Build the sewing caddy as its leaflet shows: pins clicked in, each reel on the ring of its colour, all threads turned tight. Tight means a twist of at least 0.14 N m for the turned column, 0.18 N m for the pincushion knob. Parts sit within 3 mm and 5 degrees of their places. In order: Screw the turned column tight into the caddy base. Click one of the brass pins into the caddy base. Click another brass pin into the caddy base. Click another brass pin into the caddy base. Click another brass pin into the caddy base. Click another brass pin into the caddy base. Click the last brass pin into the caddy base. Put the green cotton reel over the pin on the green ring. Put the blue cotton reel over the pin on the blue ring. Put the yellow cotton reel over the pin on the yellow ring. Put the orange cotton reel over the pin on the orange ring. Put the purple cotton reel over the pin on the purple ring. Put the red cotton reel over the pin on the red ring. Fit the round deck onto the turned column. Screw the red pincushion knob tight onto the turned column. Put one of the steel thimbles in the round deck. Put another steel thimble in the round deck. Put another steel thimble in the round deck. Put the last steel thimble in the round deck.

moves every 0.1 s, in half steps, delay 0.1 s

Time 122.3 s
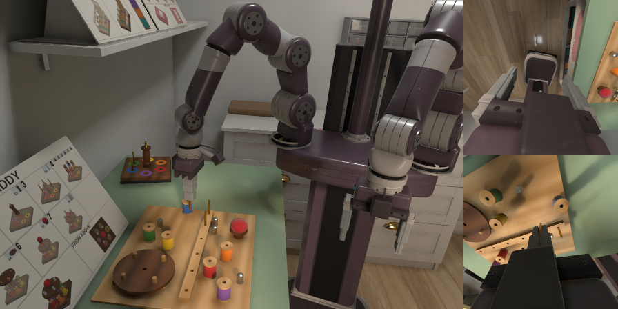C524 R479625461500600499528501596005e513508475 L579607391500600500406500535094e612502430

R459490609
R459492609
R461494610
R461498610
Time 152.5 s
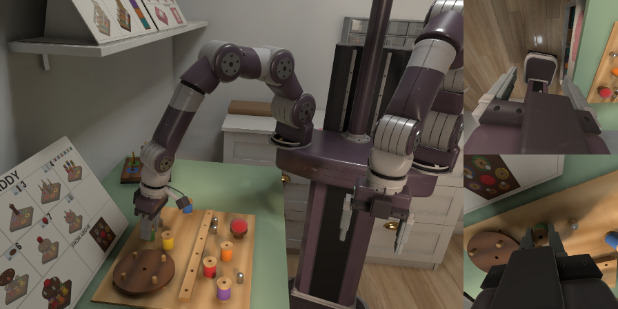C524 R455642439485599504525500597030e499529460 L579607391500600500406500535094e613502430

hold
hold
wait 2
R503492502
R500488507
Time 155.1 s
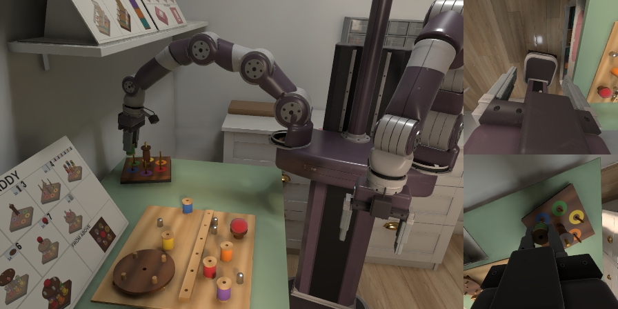C524 R419620533485599504526500597030e487529512 L579607391500600500406500535094e613502430

R496504563
R499504539
R501504517
R501502506
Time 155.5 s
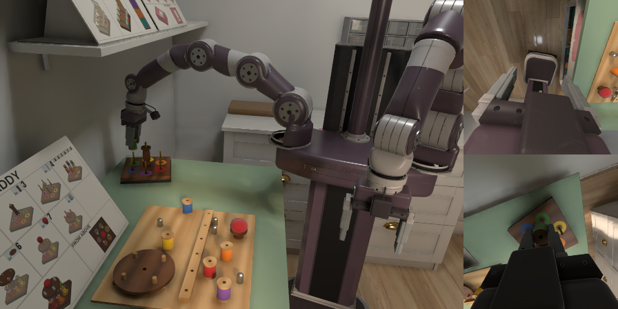C524 R418622545485599504526500597030e486535520 L579607391500600500406500535094e613502430

hold
hold
hold
R501506503
R499512502
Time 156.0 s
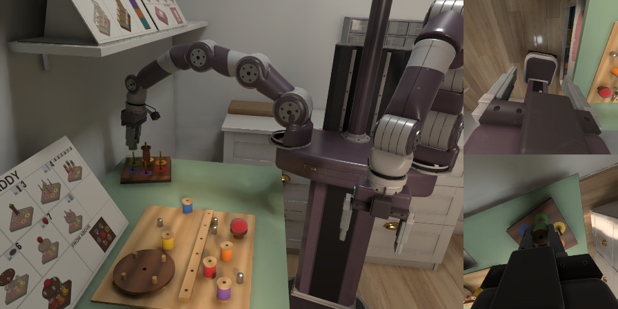C524 R418623545485599504526500596030e485536520 L579607391500600500406500535094e613502430

R499516502502500501500
R502516501
R503522499
R503530499
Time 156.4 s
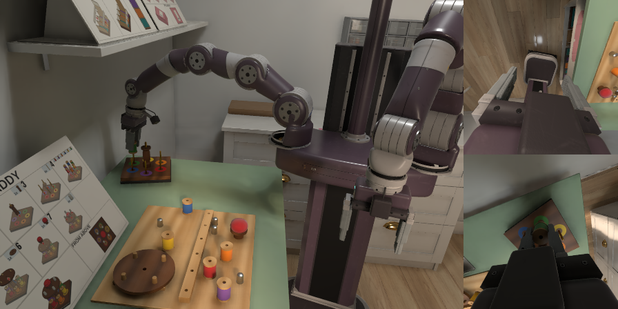C524 R418626545485599505526499596030e485537521 L579607391500600500406500535094e613502430

R502538501
R502542501
R502536501
R503524499
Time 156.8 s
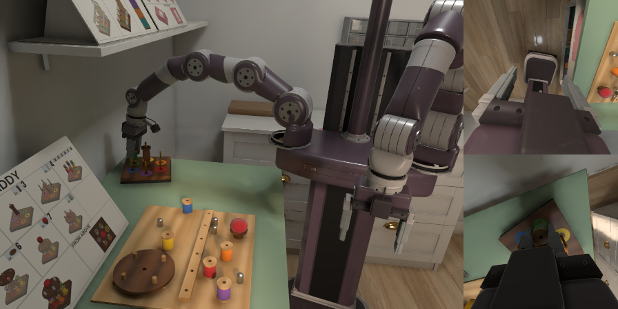C524 R418636545485599505526499596030e483544521 L579607391500600500406500535094e613502430

R503512499
hold
R502500501
hold
R502500501500500500510
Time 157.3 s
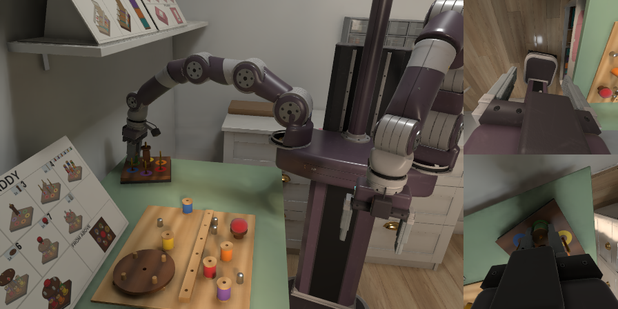C524 R418637545485599505526499597030e482545521 L579607391500600500406500535094e613502430

R502500501500500500509
hold
hold
R503494499
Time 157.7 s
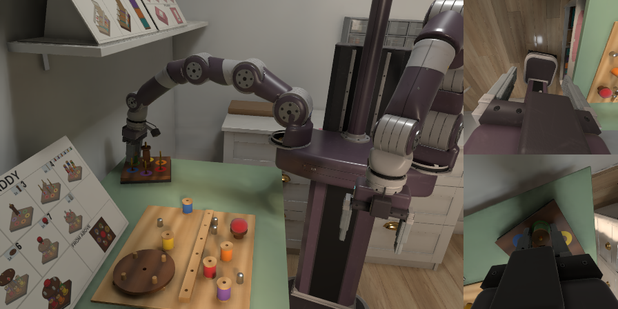C524 R417637545485599505526499597039e482545521 L579607391500600500406500535094e613502430

R503484499
R503472499
R503466499
R502466497
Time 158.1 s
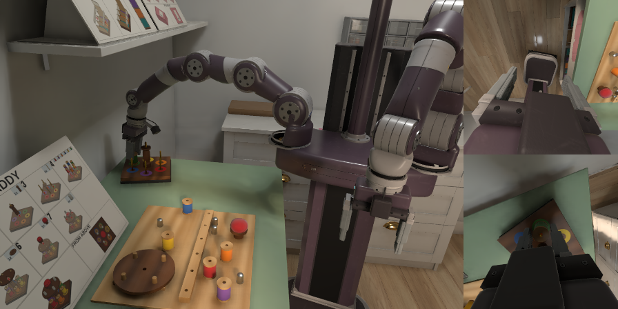C524 R418633545485599505526499596039e483542521 L579607391500600500406500535094e613502430

R502468482500496500500
R501466461500494500500
R505460435499490497500
R515454415499486497500
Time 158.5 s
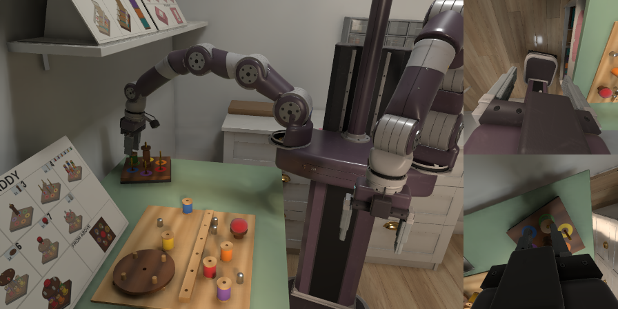C524 R418626538485599504522499598039e485535517 L579607391500600500406500535094e613502430

R534464406499482497500
R556480405499480497507
R573496409498478496500
R581506414498478496500
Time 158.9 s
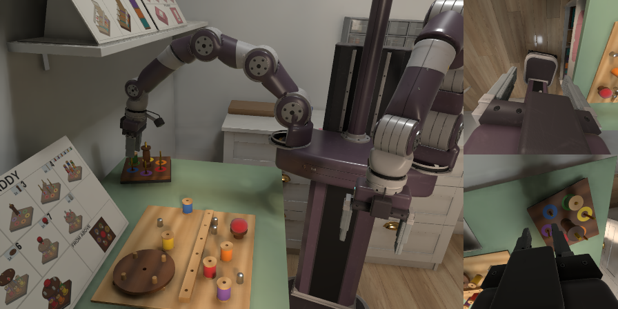C524 R426621520485599503510498599046e489525509 L579607391500600500406500535094e613502430

R584512418498480496500
R586512417499480497500
R585512419499480497500
R587514420498480496500
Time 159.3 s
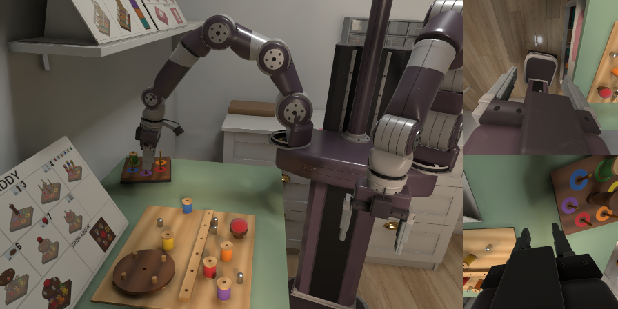C524 R446624501487599501493498600046e499514498 L579607391500600500406500535094e612502430

R587516420498482496500
R587518420498482496500
R586520421498482496500
R584520425499482497500
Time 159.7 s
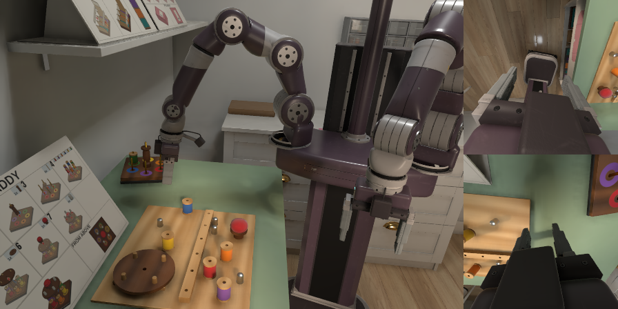C524 R462627486488599499482499598046e505511492 L579607391500600500406500535094e612502430

R575518436499484497500
R560514448499488497500
R539512468
R519512484498496499500
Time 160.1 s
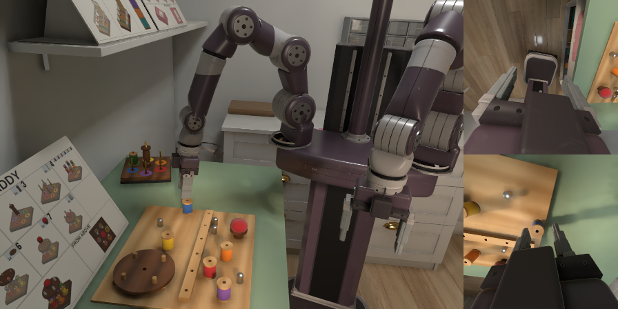C524 R476631474489599498472499596046e510510483 L579607391500600500406500535094e612502430

R509510494
R504506498
hold
hold
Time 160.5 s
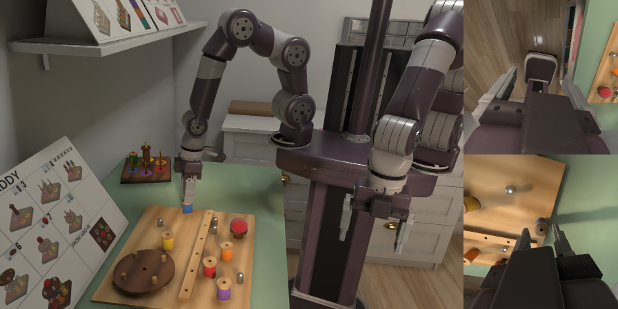C524 R477633473490599498471499596046e509511482 L579607391500600500406500535094e612502430

hold
R502506501
R502516501
R502528501
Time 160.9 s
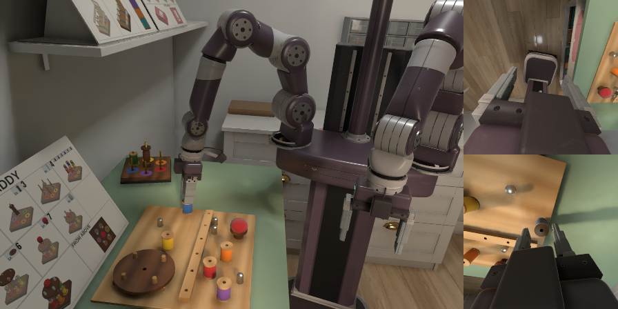C524 R477635473490599497471500596046e508513482 L579607391500600500406500535094e612502430

R502536501
R503532502
R503520502
R503508499
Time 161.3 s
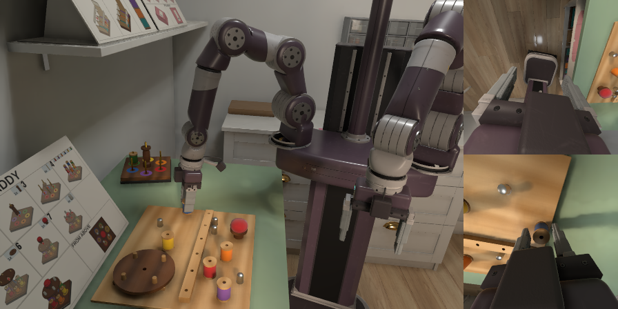C524 R477641473490599497471500596046e504518481 L579607391500600500406500535094e612502430

hold
hold
R503498502500500500460
R503498502500500500460
